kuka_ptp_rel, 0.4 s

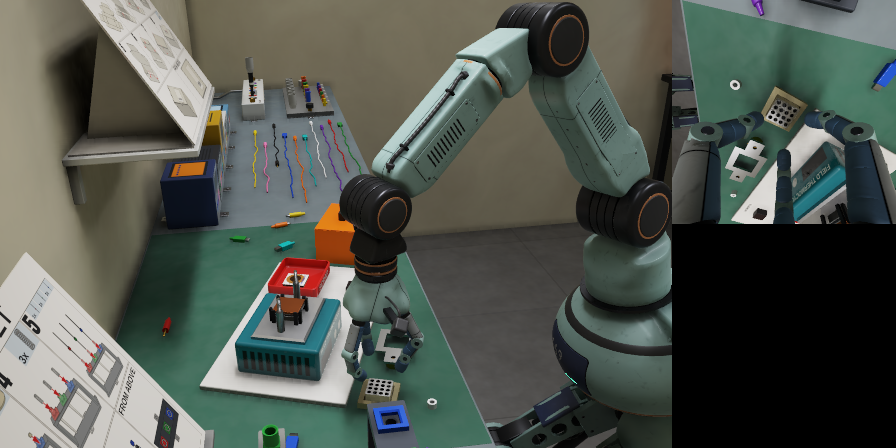R joints -24 19 99 -6 52 47, 434 199 873, 0 0 -100, 94 -33 0, 54, tips 0 -35 147, 30 18 147, -31 18 147. Torso joints 151. Base. Camera 558 987 1469, -8 -90 -42, -99 11 -4

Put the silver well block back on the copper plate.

PTP_REL {A1 -0.51, A2 0.41, A3 0.77, A4 -0.23, A5 -1.13, A6 0.74}
